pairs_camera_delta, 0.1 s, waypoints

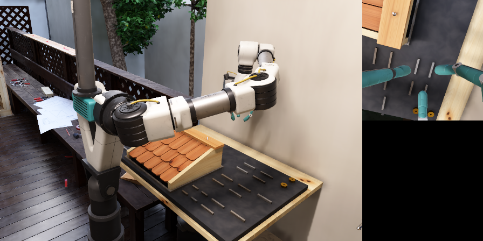R 257 -15 1314, -4 92 40, 91 -14 40, 44, tips 0 -28 199, 25 14 200, -24 14 199. Base. Camera 764, 3 -92 -39

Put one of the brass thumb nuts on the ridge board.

position x=+92 y=+17 z=-44 rotation rx=-0.5 ry=+4.0 rz=+1.2 grip=+1 thumb thumb_x=+0 thumb_y=+0 thumb_z=+0 index index_x=+0 index_y=+1 index_z=-1 middle middle_x=+0 middle_y=+0 middle_z=+0 | base forward=+0 left=+0 turn_left=+0.0
